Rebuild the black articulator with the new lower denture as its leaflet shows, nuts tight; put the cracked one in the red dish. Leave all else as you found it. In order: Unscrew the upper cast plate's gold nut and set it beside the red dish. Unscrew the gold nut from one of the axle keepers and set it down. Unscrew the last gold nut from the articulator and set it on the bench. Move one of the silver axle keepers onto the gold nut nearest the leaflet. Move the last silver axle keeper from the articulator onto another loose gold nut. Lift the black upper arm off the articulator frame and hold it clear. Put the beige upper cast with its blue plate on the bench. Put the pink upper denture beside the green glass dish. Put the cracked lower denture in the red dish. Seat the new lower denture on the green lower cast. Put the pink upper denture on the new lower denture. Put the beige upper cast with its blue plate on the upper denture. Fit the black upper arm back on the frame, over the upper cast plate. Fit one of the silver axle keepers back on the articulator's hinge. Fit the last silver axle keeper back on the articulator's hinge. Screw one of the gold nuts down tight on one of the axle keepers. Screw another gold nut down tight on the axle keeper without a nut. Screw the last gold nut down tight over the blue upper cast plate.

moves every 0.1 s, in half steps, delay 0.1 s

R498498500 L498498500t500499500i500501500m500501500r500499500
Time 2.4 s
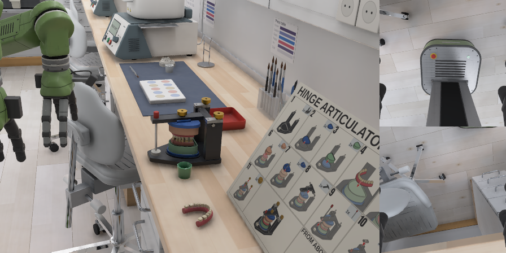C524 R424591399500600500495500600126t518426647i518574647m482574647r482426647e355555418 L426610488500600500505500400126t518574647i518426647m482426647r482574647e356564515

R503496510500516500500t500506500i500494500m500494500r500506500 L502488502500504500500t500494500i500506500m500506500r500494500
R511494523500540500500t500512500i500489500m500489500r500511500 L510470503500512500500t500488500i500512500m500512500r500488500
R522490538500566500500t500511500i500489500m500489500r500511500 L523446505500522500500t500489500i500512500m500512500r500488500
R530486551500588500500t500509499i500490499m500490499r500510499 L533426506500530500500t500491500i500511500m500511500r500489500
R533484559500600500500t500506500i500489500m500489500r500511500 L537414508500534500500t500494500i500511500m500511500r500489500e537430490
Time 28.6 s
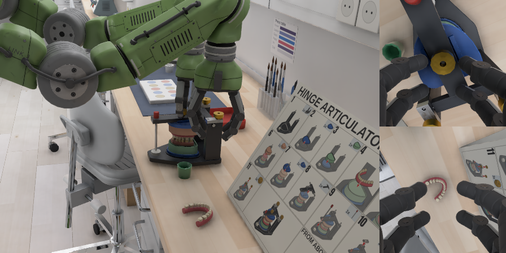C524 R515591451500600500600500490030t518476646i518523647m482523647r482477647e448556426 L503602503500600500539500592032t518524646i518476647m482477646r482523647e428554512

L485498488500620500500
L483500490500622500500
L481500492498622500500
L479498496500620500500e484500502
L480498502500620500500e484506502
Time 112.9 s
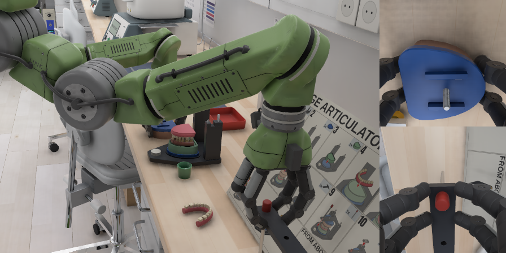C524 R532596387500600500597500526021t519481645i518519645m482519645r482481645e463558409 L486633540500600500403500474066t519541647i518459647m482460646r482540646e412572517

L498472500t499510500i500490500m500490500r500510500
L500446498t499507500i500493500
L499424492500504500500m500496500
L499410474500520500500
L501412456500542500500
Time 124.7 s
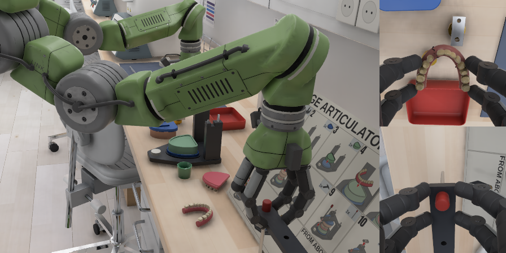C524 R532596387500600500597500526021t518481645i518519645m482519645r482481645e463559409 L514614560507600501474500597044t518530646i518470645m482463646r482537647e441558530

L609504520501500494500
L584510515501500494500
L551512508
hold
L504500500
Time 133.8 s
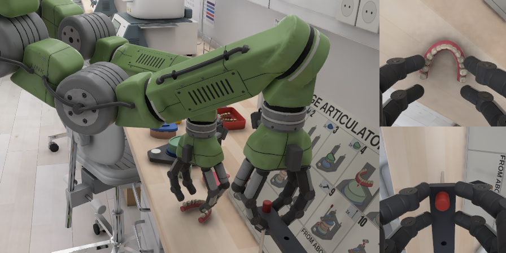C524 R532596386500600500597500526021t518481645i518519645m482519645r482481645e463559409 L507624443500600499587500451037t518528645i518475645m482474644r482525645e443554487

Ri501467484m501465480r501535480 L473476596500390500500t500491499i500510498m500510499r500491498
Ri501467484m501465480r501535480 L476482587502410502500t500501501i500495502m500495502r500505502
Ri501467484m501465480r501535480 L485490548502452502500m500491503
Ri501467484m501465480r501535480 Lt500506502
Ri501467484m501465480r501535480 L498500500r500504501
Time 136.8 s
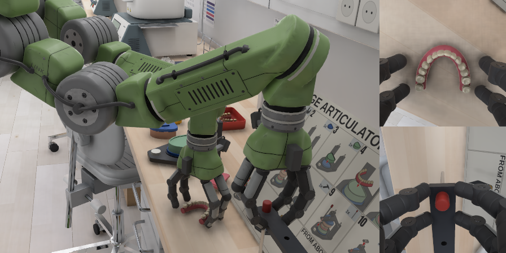C524 R532596386500600500597500526021t518481645i518519645m482519645r482481645e463559409 L508632440500600500573500431076t518545647i518454646m482454647r482546647e446555484

Ri502467483m502465480r502535480 Lt500494500i500507500m500507500r500494500
Ri502467483m502465480r502535480 Lt500488500i500512500m500512500r500488500
Ri502467483m502465480r502535480 Lt500489500i500512500m500512500r500488500
Ri502467483m502465480r502535480 Lt500488500i500512500m500512500r500488500
Ri502467483m502465480r502535480 Lt500500499i500502500m500504499r500496499
Ri502467483m502465480r502535480 Lt500499499i500504499m500509498r500491498
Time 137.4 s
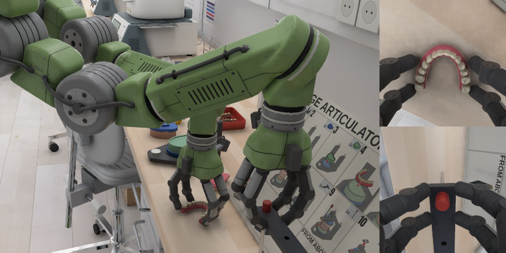C524 R532596386500600500597500526021t518481645i518519645m482519645r482481645e463559409 L508632440500600500573500431048t518532647i518468646m482462647r482538647e446555484

Ri502467483m502465480r502535480 Lt500495498i500508498m500515497r500485497
Ri502467483m502465480r502535480 Lr500486498
Ri502467483m502465480r502535480 Lt500496499r500486498
Ri502467483m502465480r502535480 L498494500r500485498
Ri502467483m502465480r502535480 L498488500
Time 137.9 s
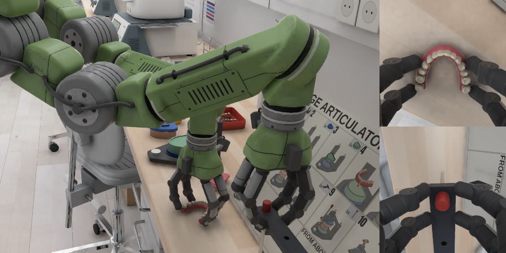C524 R532596386500600500597500526021t518481645i518519645m482519645r482481645e463559409 L508632440500600500573500431046t518532646i518470646m482463646r482538647e446554484

Ri502467483m502465480r502535480 L498482502500498498500
Ri502467483m502465480r502535480 L494474515500472498500
Ri502467483m502465480r502535480 L489464529500438500500
Ri502467483m502465480r502535480 L482460556500408500500
Ri502467483m502465480r502535480 L477464583500394500500
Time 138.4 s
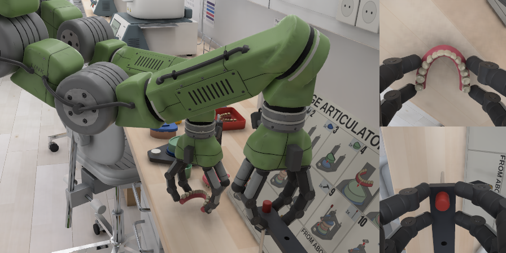C524 R532596386500600500597500526021t518481645i518519645m482519645r482481645e463559409 L507624445501600499593499463046t518532646i518470646m482463646r482538647e442556489

Ri502467483m502465480r502535480 L470470606500386502500
Ri502467483m502465480r502535480 L467474618502384502500
Ri502467483m502465480r502535480 L467478618502384502500e450516556
Ri502467483m502465480r502535480 L471480612502386502500e453512550
Ri502467483m502465480r502535480 L478484603502384502500e464510540
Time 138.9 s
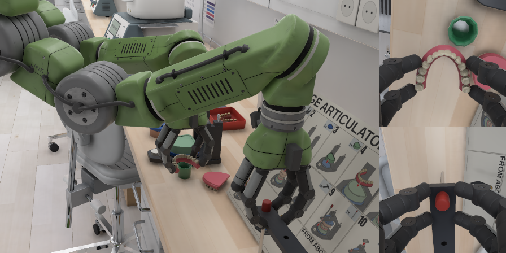C524 R532596387500600500597500526021t518481645i518519645m482519645r482481645e463559409 L499618473501600499580500560046t518531646i518470646m482463646r482538647e428562504

Ri502467483m502465480r502535480 L489492596502386502500e477512531
Ri502467483m501465480r501535480 L501500600502386502500e487512528
Ri502467483m501465480r501535480 L509506612500386502500
Ri502467483m501465480r501535480 L512506605500402502500
Ri502467483m501465480r501535480 L510506585502424502500
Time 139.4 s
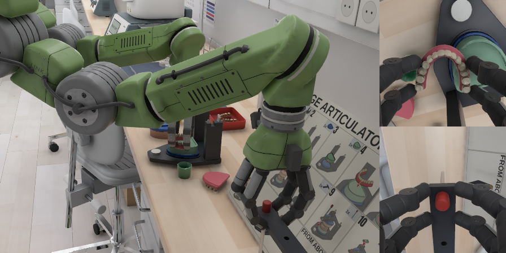C524 R532596386500600500597500526021t518481645i518519645m482519645r482481645e463559409 L500618499500600499495501600046t518531646i518470646m482463646r482538647e424565512

Ri502467483m501465480r501535480 L506502554502454500500
Ri502467483m501465480r501535480 L501500522502480500500
Ri502467483m501465480r501535480
Ri502467483m501465480r501535480
Ri502467483m501465480r501535480
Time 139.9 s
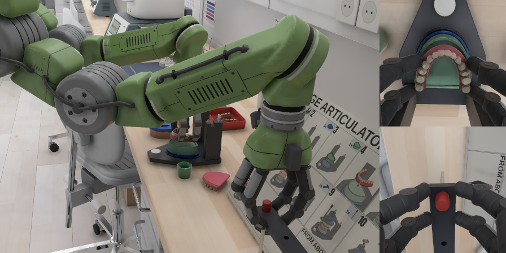C524 R532596386500600500597500526021t518481645i518519645m482519645r482481645e463560409 L501618505500600500474500597046t518531646i518470646m482463646r482538647e425566513

Ri502467483m501465480r501535480 L498500502
Ri502467483m501465480r501535480
Ri502467483m501465480r501535480 L498502502
Ri502467483m501465480r501535480 L500504502500498498500
Ri502467483m501465480r501535480 L500508502
Ri502467483m501465480r501535480 L500508502
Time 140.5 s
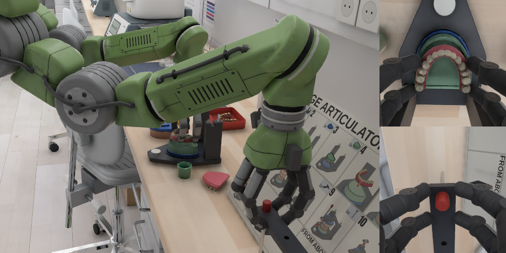C524 R532596386500600500597500526021t518481645i518519645m482519645r482481645e463560409 L501619506500600500474500597046t518531646i518470646m482463646r482538647e425567513

Ri502467483m501465480r501535480 L498508502
Ri501467483m501465480r501535480 L498512502
Ri501467483m501465480r501535480 L498510502
Ri501467483m501465480r501535480 L498504500
Ri501467483m501465480r501535480
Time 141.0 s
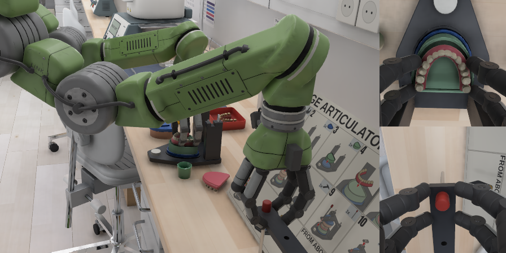C524 R532596386500600500597500526021t518481645i518519645m482519645r482481645e463560409 L502621506500600500474500597046t519532646i518470646m482463646r482538647e425567513

Ri501467483m501465480r501535480 Lr500486498
Ri501467483m501465480r501535480 Li500505499m500513498r500487498
Ri501467483m501465480r501535480 Lt500499500i500502500m500506500r500494500
Ri501467483m501465480r501535480 L496502502500498500500t500501500i500499500m500499500r500500501
Ri501467483m501465480r501535480 Lr500501500
Ri501467483m501465480r501535480 L496502502500500502500t500502500i500498500m500498500r500501500
Ri501467483m501465480r501535480 L496502500t500502500i500498500m500498500r500502500
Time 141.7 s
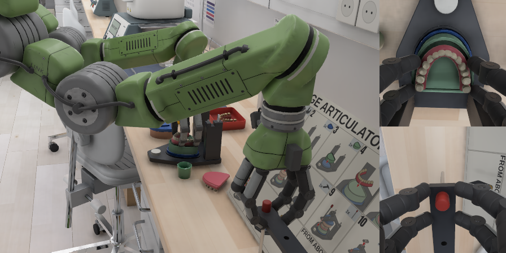C524 R532596386500600500597500526021t518481645i518519645m482519645r482481645e463560409 L501621506501600500473500596049t519533646i518469646m482461646r482540647e425567513

Ri501467483m501465480r501535480 Lt500504500i500496500m500496500r500504500
Ri501467483m501465480r501535480 L496492500t500511500i500485500m500491500r500509499
Ri501467483m501465480r501535480 L496480500i500481501m500493500
Ri501467483m501465480r501535480 L497458492500510498500t500508501i500487501m500497500r500504500
Ri501467483m501465480r501535480 L493440477500522498500i500496500r500499500
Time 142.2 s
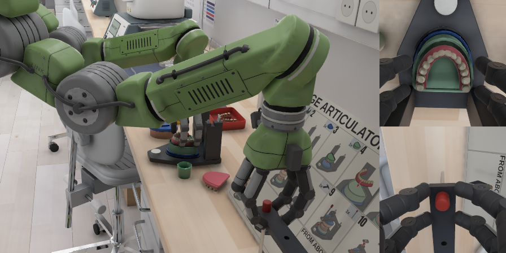C524 R532596386500600500597500526021t518481645i518519645m482519645r482481645e463560409 L501619506500600501474499597074t519544646i518454646m482453646r482548646e425566513

Ri501467483m501465480r501535480 L490438445500532500500i500502500
Ri501467483m501465480r501535480 L486452413500538502500i500502500
Ri501467483m501465480r501535480 L500466395500542502500
Ri501467483m501465480r501535480 L524474393498542500500
Ri501467483m501465480r501535480 L556482407498542500500
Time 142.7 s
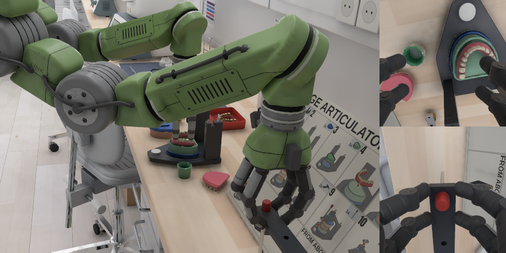C524 R532596386500600500597500526021t518481645i518519645m482519645r482481645e463560409 L501607487500600501505499600077t519546647i518454646m482453646r482546646e430560507

Ri501467483m501465480r501535480 L582492428498544500500
Ri501467483m501465480r501535480 L585520452498542500500
Ri501467483m501465480r501535480 L569558468498542498500
Ri501467483m501465480r501535480 L540576483498536498500e533504488
Ri501467483m501465480r501535480 L517568494498528496500
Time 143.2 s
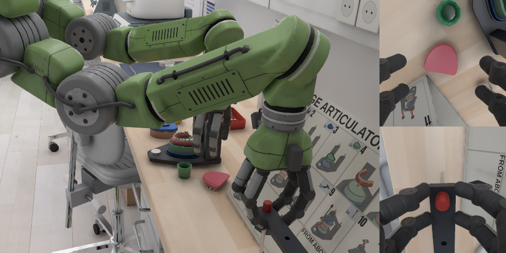C524 R532597386500600500597500526021t518481645i518519645m482519645r482481645e463560409 L519613471499600501542500591077t519546647i518454646m482453646r482546646e448556498

Ri501467483m501465480r501535480 L502542502498516496500
Ri501467483m501465480r501535480 L496520504
Ri501467483m501465480r501535480
Ri501467483m501465480r501535480
Ri501467483m501465480r501535480
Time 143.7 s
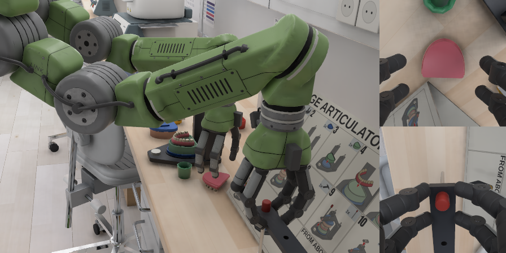C524 R532596386500600500597500526021t518481645i518519645m482519645r482481645e463559409 L520621471500600500550500586077t519546647i518454646m482453646r482546646e448557498

Ri501467483m501465480r501535480
Ri501467483m501465480r501535480
Ri501467483m501465480r501535480 L498498502
Ri501467483m501465480r501535480
Ri501467483m501465480r501535480
Ri501467483m501465480r501535480
Ri501467483m501465480r501535480
Ri501467483m501465480r501535480 L498506502
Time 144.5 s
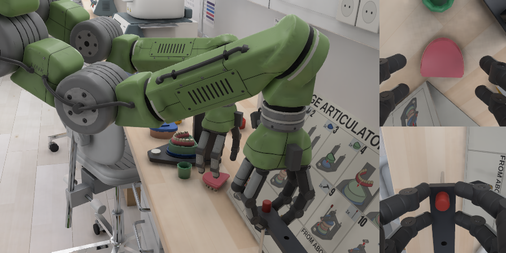C524 R532596386500600500597500526021t518481645i518519645m482519645r482481645e463559409 L521621471500600500550500586077t519546647i518454646m482453646r482546646e448558498

Ri501467483m501465480r501535480 L496528502
Ri501467483m501465480r501535480 L496546502
Ri501467483m501465480r501535480 L496552500
Ri501467483m501465480r501535480 L498542500
Ri501467483m501465480r501535480 L496524502
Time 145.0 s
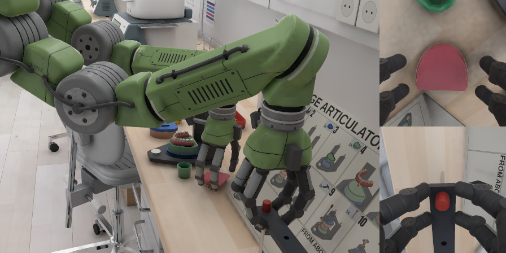C524 R532596386500600500597500526021t518481645i518519645m482519645r482481645e463559409 L520631471499600500550500586077t519546647i518454646m482453646r482546646e449560498

Ri501467483m501465480r501535480
Ri501467483m501465480r501535480
Ri501467483m501465480r501535480
Ri501467483m501465480r501535480
Ri501467483m501465480r501535480 Li500501500m500501500r500499500
Ri501467483m501465480r501535480 Lt500494500i500507500m500507500r500493500
Ri501467483m501465480r501535480 Lt500489500i500512500m500512500r500488500
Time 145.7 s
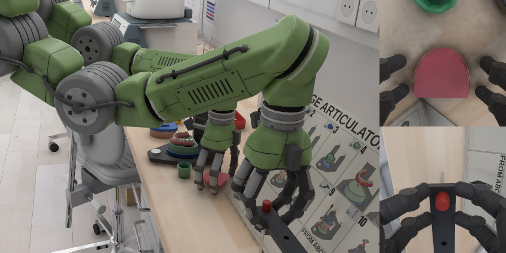C524 R532596386500600500597500526021t518481645i518519645m482519645r482481645e463559409 L521632471500600500550500586076t519546647i518454646m482454646r482546646e448560498

Ri501467483m501465480r501535480 Lt500489500i500512500m500512500r500488500
Ri501467483m501465480r501535480 Lt500488500i500512500m500512500r500488500
Ri501467483m501465480r501535480 Lt500500499i500502500m500504500r500496500
Ri501467483m501465480r501535480 Lt500499499i500504499m500509499r500491499
Ri501467483m501465480r501535480 Lt500496498i500508498m500514497r500485497
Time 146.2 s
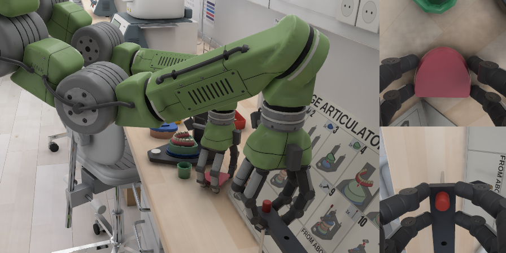C524 R532596386500600500597500526021t518481645i518519645m482519645r482481645e463559409 L521632471500600500550500586051t519534647i518467647m482461647r482539647e448560498

Ri501467483m501465480r501535480 Lt500494499i500509498m500515497
Ri501467483m501465480r501535480
hold
L498496500
L498494500m500514498
L498490500
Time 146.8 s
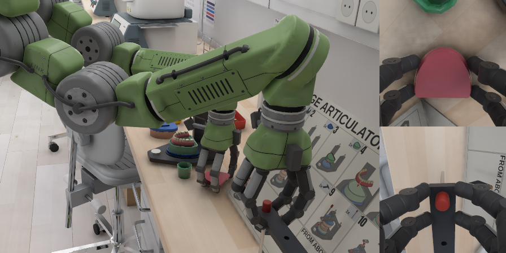C524 R532596386500600500597500526021t518481645i518519645m482519645r482481645e463559409 L521632471500600500550500586047t519532646i518469646m482462646r482539647e449560498

L496484502
L486462504500490500500
L468440506500472500500
L443428515500442500500
L421428529500414500500
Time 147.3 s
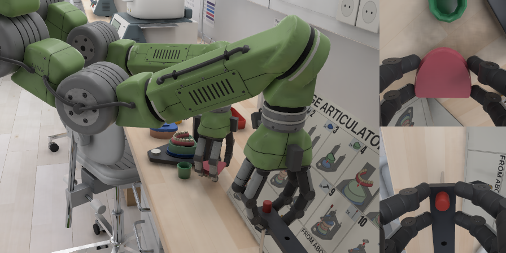C524 R532596386500600500597500526021t518481645i518519645m482519645r482481645e463559409 L515621472501600500532500595047t519532646i518469646m482462646r482539647e442561500

L424444559500412500500
L442464591500428502500
L465486613500454504500
L480500621500472502500
L486506606502486502500
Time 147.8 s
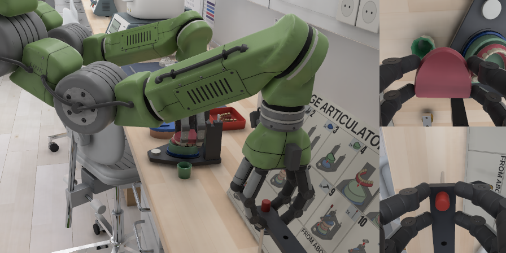C524 R532596387500600500597500526021t518481645i518519645m482519645r482481645e463559409 L502613494501600499478501598047t519532646i518469646m482462646r482539647e427564510

L489504584502492502500
L492502551
hold
L495500507
hold
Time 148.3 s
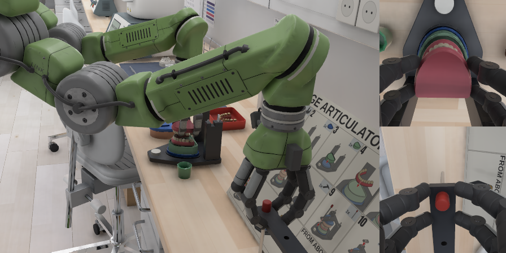C524 R532596386500600500597500526021t518481645i518519645m482519645r482481645e463559409 L501614506500600500475500597047t519532646i518469646m482462646r482539647e425565513

hold
L498502500
L498504500
L498506500500502500500
L498508500
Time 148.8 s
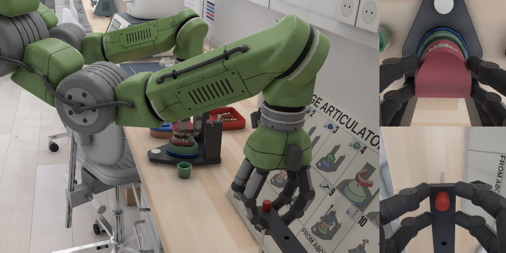C524 R532596386500600500597500526021t518481645i518519645m482519645r482481645e463559409 L501615506500600500476500597047t519532646i518469646m482462646r482539647e425565513

L498510500
L498510500
L496508502
hold
hold
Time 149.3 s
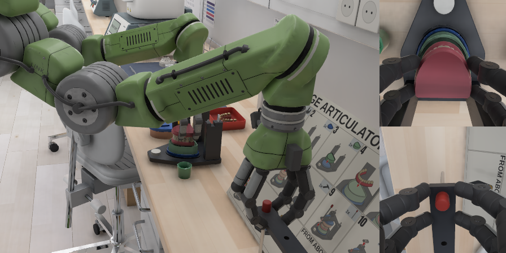C524 R532596386500600500597500526021t518481645i518519645m482519645r482481645e463559409 L501617506500600500476500597047t519532646i518469646m482462646r482539646e425566513

Lt500497499i500506499m500513498r500487498
L498502500500498500500t500499500i500503500m500506500r500494500
Lt500501500i500499500m500499500r500500501
L498500502500500500500t500501500r500501500
Lt500502500i500498500m500498500r500501500
Lt500502500i500498500m500498500r500502500
L496488500t500504500i500496500m500496500r500504500
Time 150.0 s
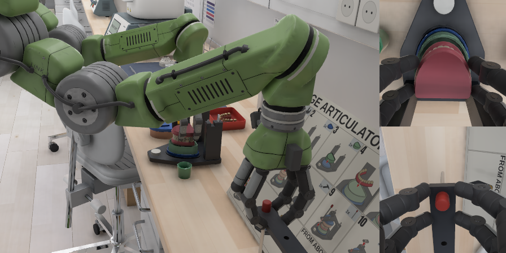C524 R532596386500600500597500526021t518481645i518519645m482519645r482481645e463559409 L501617506500600500475500597051t519534646i518467646m482460647r482541647e425566513

L494474503500496500500t500511501i500488501m500491500r500509500
L480460514500470500500t500516501i500483501m500486500r500513500
Re502502500 L461456531500438500500i500485500m500490500r500510500e471486507
L439466551500414500500t500507500m500496500r500504500
L427484567500400500500r500499500
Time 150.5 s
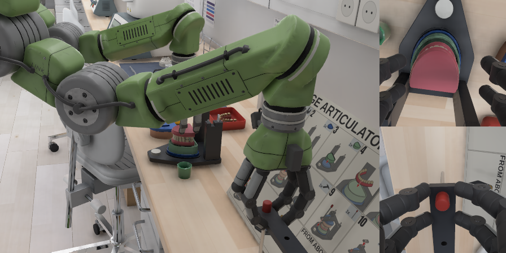C524 R532596386500600500597500526021t518481645i518519645m482519645r482481645e463560409 L496609510501600500449500586084t519550647i518450647m482447647r482553647e419564514

L437508580500394500500m500501500
L459522583500394502500
L482538589500396502500
L496546589500400502500
L501544576502416500500
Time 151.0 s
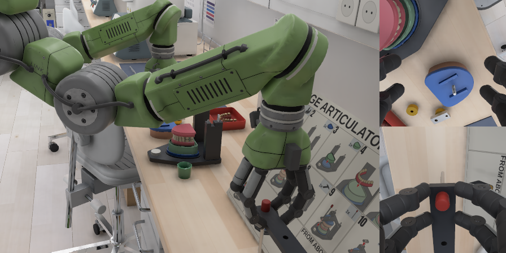C524 R532596386500600500597500526021t518481645i518519645m482519645r482481645e463560409 L486614530500600500401500512087t519551647i518448646m482448647r482552647e413571517

L501532558502438500500
L500516532502466500500
L497504512
L496500502
hold
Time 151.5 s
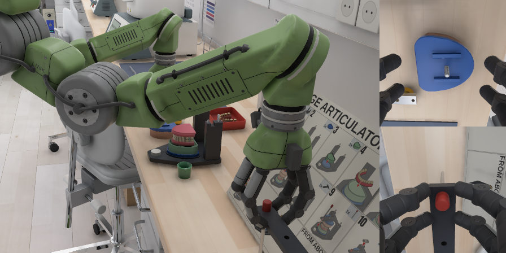C524 R532596387500600500597500526021t518481645i518519645m482519645r482481645e463560409 L486619540500600500403500474087t519551647i518448646m482448647r482552647e414573518

L498500500500500500500
L498502502t500498500i500502501m500503500r500499500
L498520504496496498500i500505501m500504500r500497500
L496538504490492499500t500494500i500511500m500509500r500491500
L494544503t500501500i500500499m500501500r500501500
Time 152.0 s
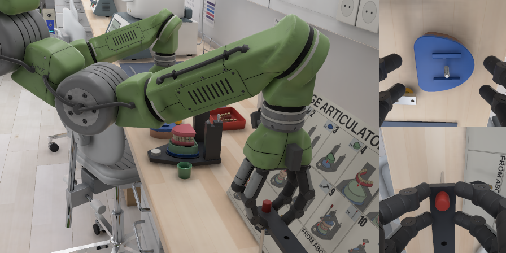C524 R532596386500600500597500526021t518481645i518519645m482519645r482481645e463560409 L486622540500600498404499472083t519550647i518451647m482451647r482550647e414574518

L496536502496496498500t500497500i500504500m500505500r500496500
L498522500t500502500i500495500m500497500r500502500
Lm500497500
hold
L496498500
